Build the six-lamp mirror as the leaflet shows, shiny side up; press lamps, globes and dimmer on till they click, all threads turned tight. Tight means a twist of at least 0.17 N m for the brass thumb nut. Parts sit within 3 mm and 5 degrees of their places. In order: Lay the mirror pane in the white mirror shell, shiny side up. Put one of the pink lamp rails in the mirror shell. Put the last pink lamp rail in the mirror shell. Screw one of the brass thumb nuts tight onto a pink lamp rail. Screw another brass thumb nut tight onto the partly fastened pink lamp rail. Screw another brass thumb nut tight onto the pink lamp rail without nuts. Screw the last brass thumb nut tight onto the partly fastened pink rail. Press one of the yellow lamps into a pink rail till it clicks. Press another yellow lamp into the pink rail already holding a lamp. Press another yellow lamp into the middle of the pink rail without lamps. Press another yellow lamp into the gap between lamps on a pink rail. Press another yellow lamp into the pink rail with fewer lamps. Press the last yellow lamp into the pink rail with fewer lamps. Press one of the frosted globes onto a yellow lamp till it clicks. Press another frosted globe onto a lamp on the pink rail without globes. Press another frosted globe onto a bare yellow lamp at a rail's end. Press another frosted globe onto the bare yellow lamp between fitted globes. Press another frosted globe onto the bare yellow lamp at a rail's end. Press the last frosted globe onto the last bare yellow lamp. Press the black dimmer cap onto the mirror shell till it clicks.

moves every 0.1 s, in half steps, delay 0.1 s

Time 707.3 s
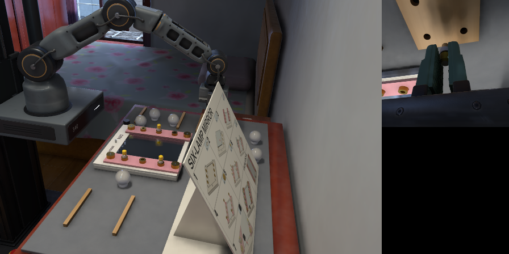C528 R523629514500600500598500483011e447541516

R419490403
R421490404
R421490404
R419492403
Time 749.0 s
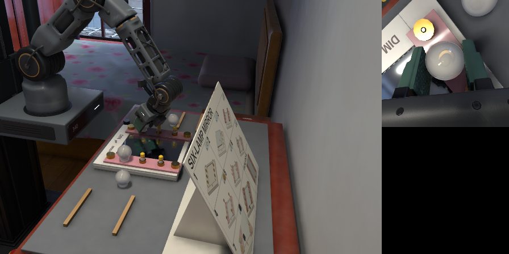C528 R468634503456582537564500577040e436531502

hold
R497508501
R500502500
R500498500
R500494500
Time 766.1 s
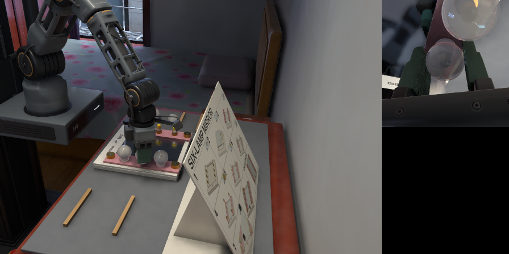C528 R474634455500600500534500406048e424526490

hold
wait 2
R500468500
R501440506500498500505
R508436536500496500500
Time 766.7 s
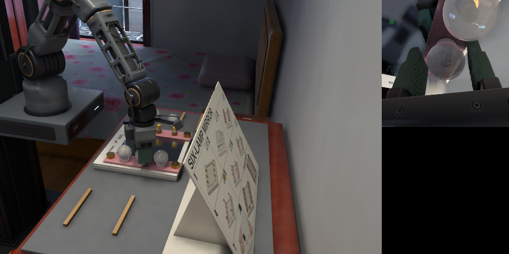C528 R475628455500600499535499406050e422523492

R519454573500492500500
R526476598500490500500
R527490608502490501500
R528498614502490501500
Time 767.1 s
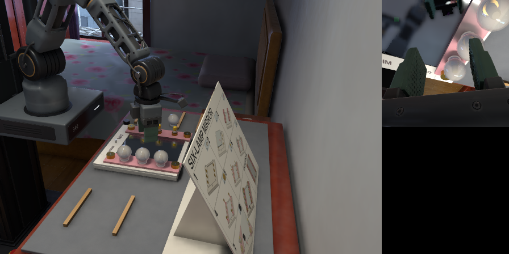C528 R478621471500600499540499408055e419519502

R530500615500488500500
R530502615500488500500
R530502612502490501500
R528502614503490499500
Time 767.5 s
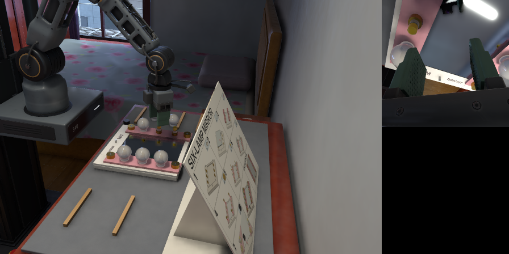C528 R485621498500600499548500412055e421518511

R530502615501488498500
R530510612500488500500
R529518605500490500500
R521528576503492499500
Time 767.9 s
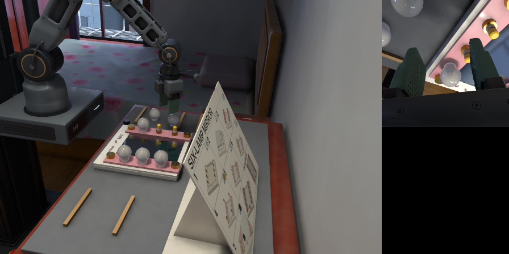C528 R491623522500600499555499416055e425521520

R512534542503494499500
R506530520
R504522512500498500500
R502510508
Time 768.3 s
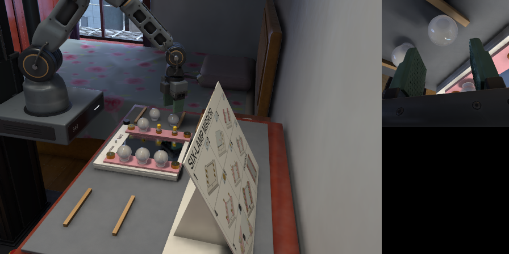C528 R493628528500600500557500418055e430524522

R501504503
hold
hold
R499518497
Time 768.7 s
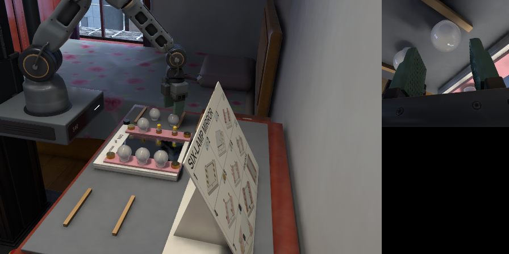C528 R493629529500600500557500418055e430524523

R499536497
R500550500
R500550500
R500538500
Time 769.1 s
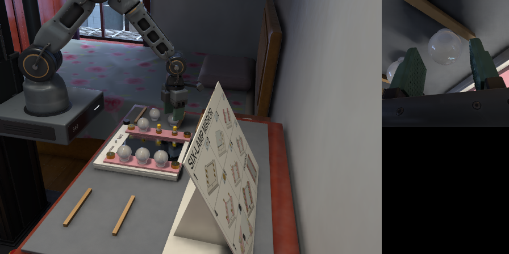C528 R493640529500600500557500418055e435528523

R500522500501500498477
hold
hold
hold
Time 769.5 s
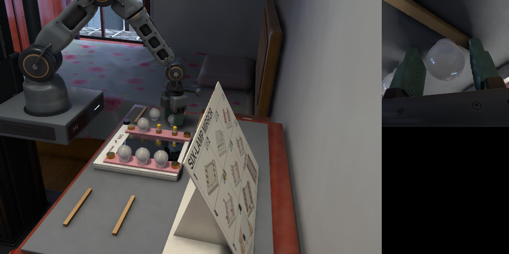C528 R493641529500600500557500418055e436529523

R500500500
hold
hold
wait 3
R501472494500504500500
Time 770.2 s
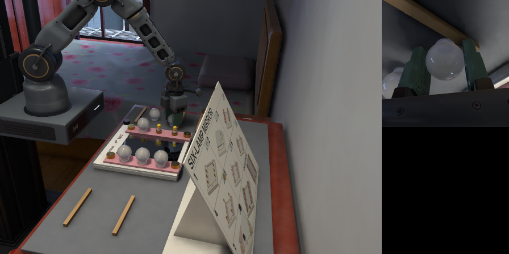C528 R493641529500600500557500418041e436529523

R502444485500510500500
R504428455500516500500
R507434424499520502500
R510450400499522502500
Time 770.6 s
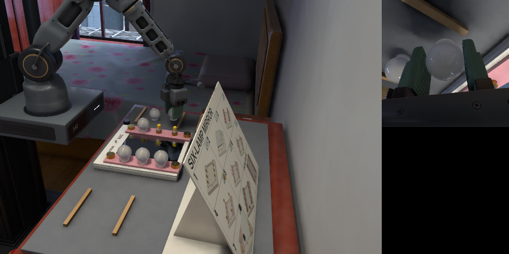C528 R494630522500600500550500414041e430524519

R510470393500522500500
R508486411500518500500
R507496436500514500500
R504500463497508501500
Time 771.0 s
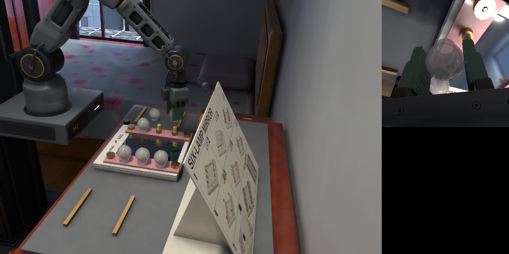C528 R496624502500600501537501407041e429523511

R502502478
R501500491500502500500
hold
hold
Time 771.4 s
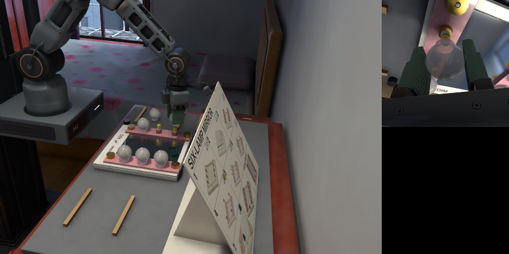C528 R496624498500600500534500406041e430524510

hold
R500514500
R498530499
R498534499
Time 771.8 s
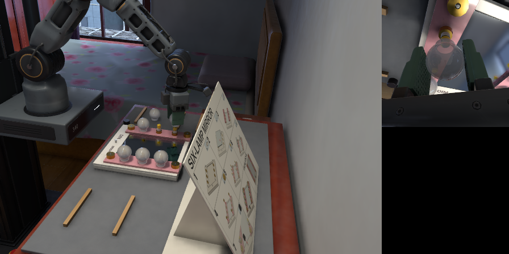C528 R496628498500600500534500406041e431525510

R498528499
R497520501
R500512500
R500510500
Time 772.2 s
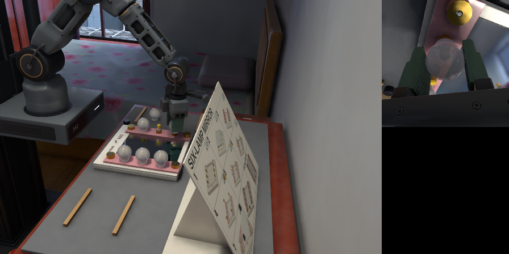C528 R496632498500600500534500406041e433527509

R500510500
hold
hold
R500500500
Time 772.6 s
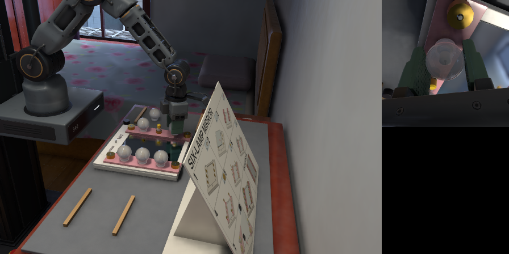C528 R496633498500600500534500406041e434527509

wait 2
R500504500
R500510500
R500514500
R500518500
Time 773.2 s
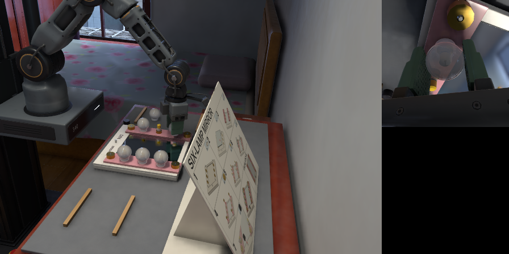C528 R496634498500600500534500406041e434528509

hold
hold
R500510500
R500504500
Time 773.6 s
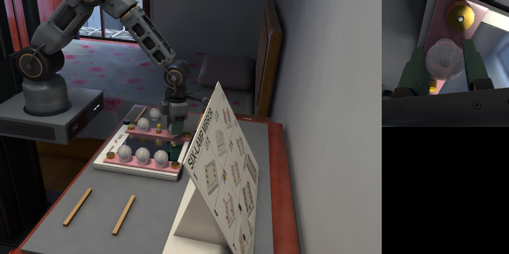C528 R496634498500600500534500406041e434528509

R500498500
R500494500
hold
hold
R500496500500500500510
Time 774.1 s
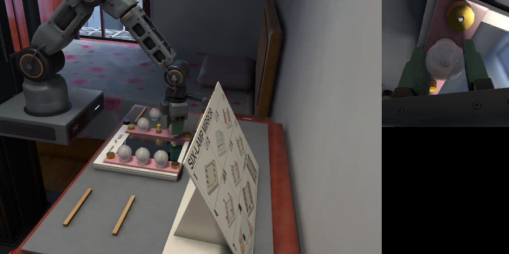C528 R496634498500600500534500406041e434528509

R500500500500500500509
hold
hold
hold
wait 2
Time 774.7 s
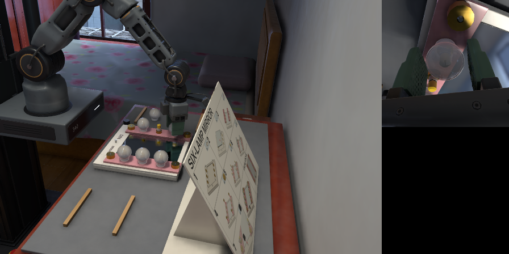C528 R496634498500600500534500406050e434528509

hold
R500470500
R498440503500498500505
R485430528500494500500
R471444555500488500500
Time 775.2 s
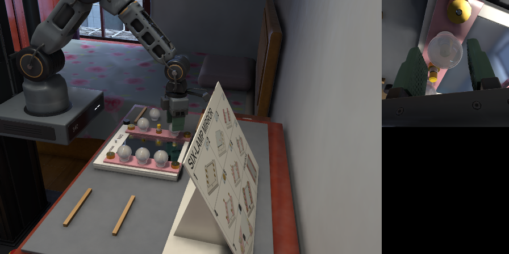C528 R495626499500600500535500406050e428523511

R460466581500486500500
R452484593500484500500
R451496599502484501500
R449502598502484501500
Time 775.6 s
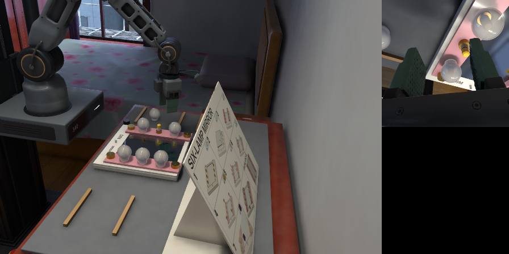C528 R485619519501600500546500411055e419517518

R451516594499484502500
R455528588500486500500
R469536561502488501500
R483538532502492501500
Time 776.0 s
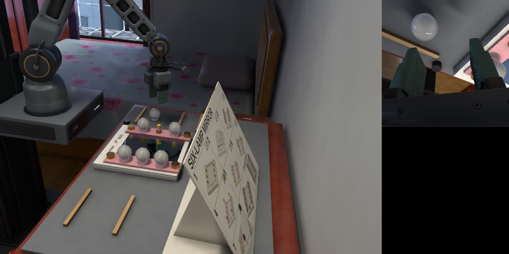C528 R477623535501600499554499416055e416516524

R494534513
R496522507500498500500
R498510503
R499504502
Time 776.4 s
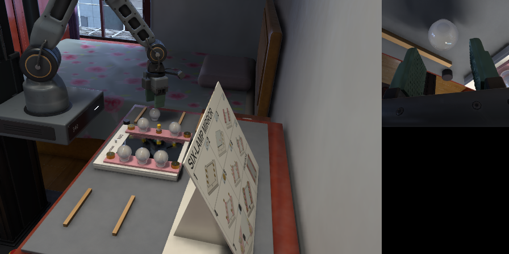C528 R475629538500600499557500418055e419518526

hold
hold
R500518500
R499536502
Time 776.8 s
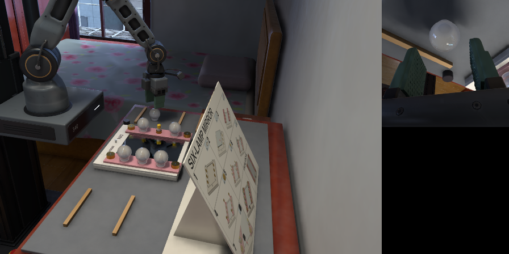C528 R475631538500600500557500418055e420518526

R499548502
R500550500
R500538500
R500522500500498500477
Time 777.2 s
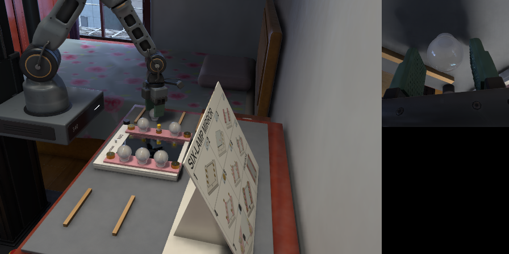C528 R475640539500600500557500418055e427522528

R500508500
hold
hold
hold
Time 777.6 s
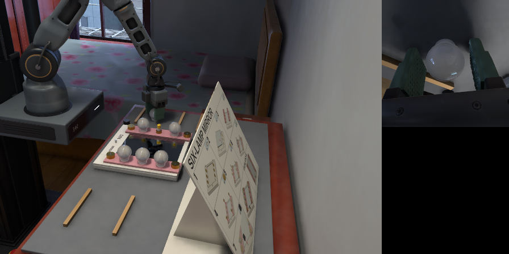C528 R475641539500600500558500418042e428523528

hold
hold
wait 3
R501476494500504500500
R503452483500508500500
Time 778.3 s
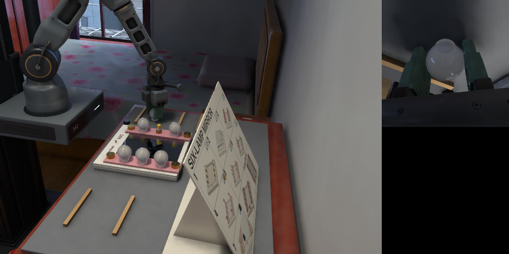C528 R475641539500600499558500418040e426522528

R507440458500512500500
R512444430500516500500
R518456410500518500500
R519468401500518500500
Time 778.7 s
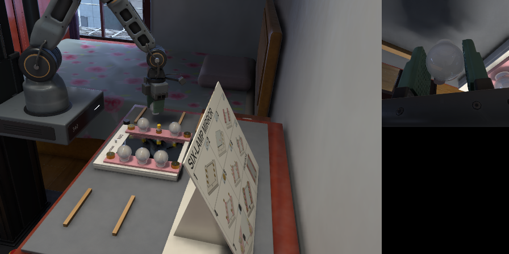C528 R477629528500600500549500413040e420517521

R520478399500518500500
R519482401500516500500
R514490420499514502500
R511498444497510501500
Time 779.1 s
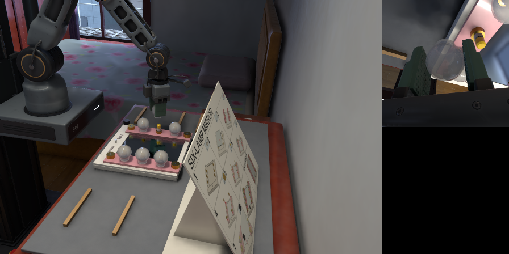C528 R481624507500600501538501408040e420517513

R507502466497506501500
R504500482
R502500492
hold
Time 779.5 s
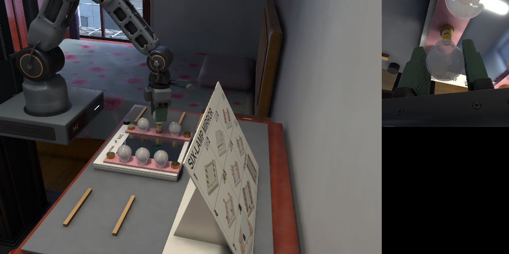C528 R482624500500600500535500406040e421518511

hold
hold
R500514500
R500530500
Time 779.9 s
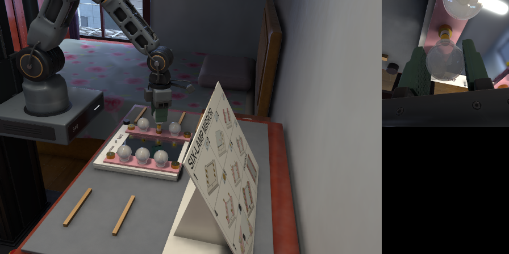C528 R482626500500600500535500406040e421518511

R500534500
R500528500
R497520501
R500512500
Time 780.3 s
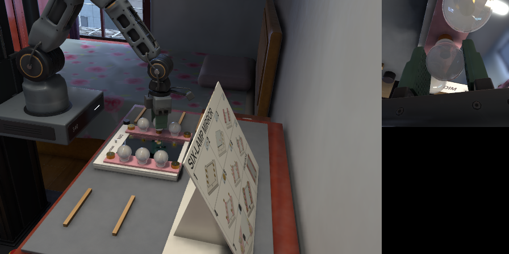C528 R482631500500600500535500406040e425521511

R500510500
R500510500
hold
hold
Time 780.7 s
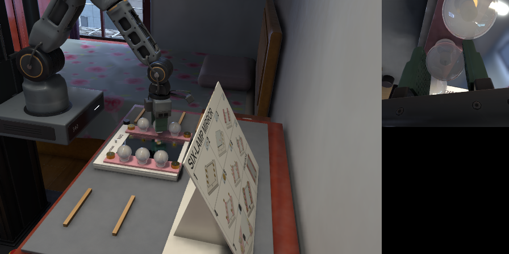C528 R482633501500600500535500406040e426522511

hold
R500506500
R500512500
R500514500
R500518500
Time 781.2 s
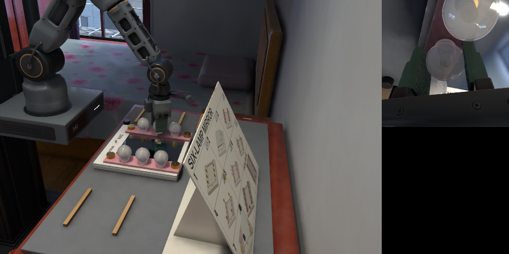C528 R482634501500600500535500406040e427522510

hold
hold
R500510500
R500504500
R500498500
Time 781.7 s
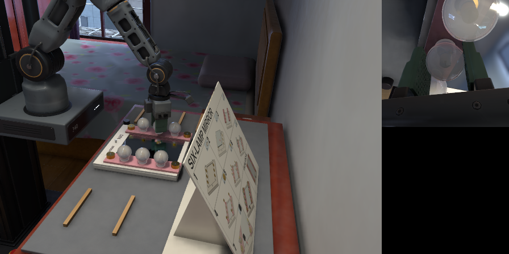C528 R482634500500600500535500406040e427522510

R500496500
R500494500
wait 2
R500496500500500500510
R500498500500500500509
R500500500
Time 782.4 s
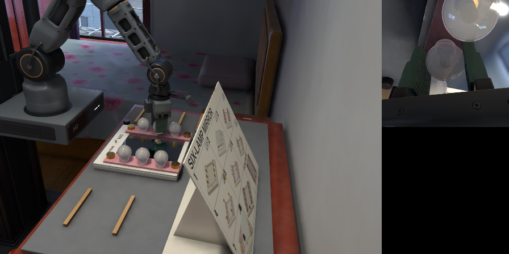C528 R482634500500600499534499406040e427522511

hold
hold
hold
hold
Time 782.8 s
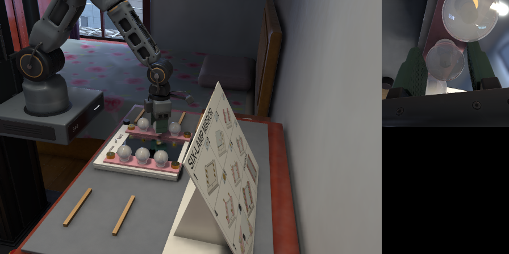C528 R482634500500600499535500406049e427522510

hold
R500468500
R496440502500500500488
R474434519
R450450540
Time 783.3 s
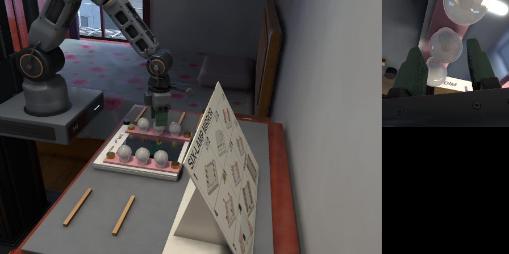C528 R480624502500600499534499406049e419517512

R433468555
R421486564502500501500
R414500567
R417508566
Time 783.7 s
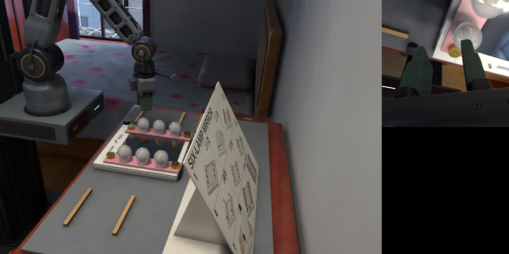C528 R464620515500600500535500406037e404511517

R424530559
R436550550
R458554533
R481546516
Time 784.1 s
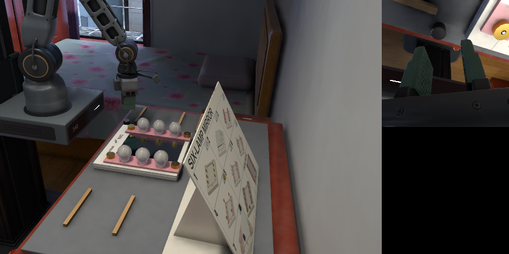C528 R451629525500600500534500406037e402511520

R492534505
R496522502
R497510501
hold
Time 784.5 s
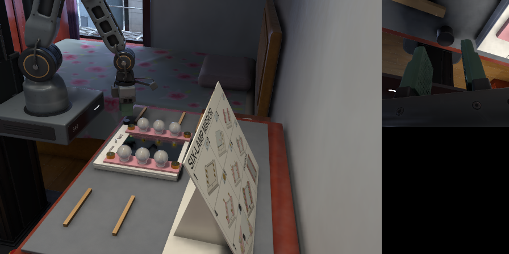C528 R450634526500600500534500406037e407512521

hold
R500500500
R500502500
R500516500
R503532499
R503540499
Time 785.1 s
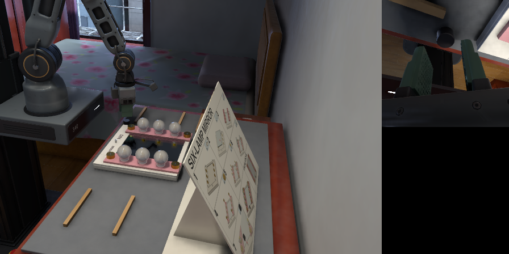C528 R450638526500600500534500406037e411513521

R501536498
R498526499
R500518500500500500477
hold
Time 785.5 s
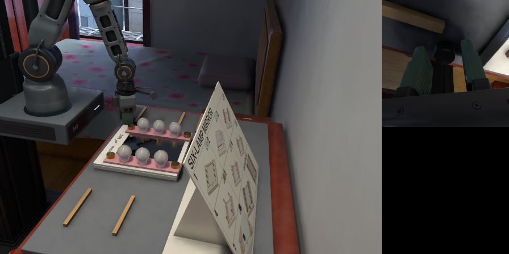C528 R451643526500600500534500406037e417516522

R500502500
R500500500
hold
hold
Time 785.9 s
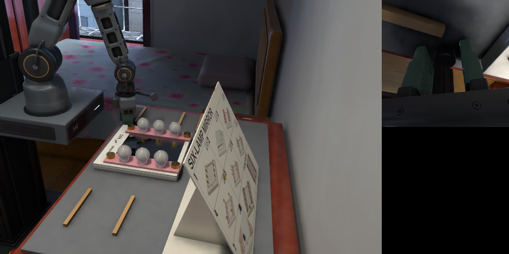C528 R451644526500600500534500406024e418517522

hold
hold
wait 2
R499476490
R499452476
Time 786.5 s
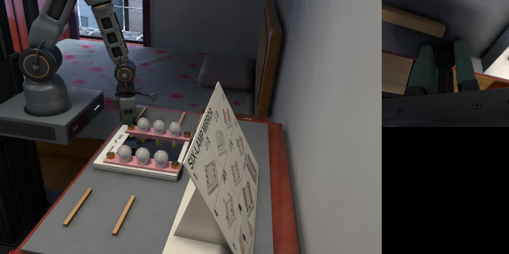C528 R451642525500600500535500406023e416516521

R498446447
R499456417
R497468397
R496476392
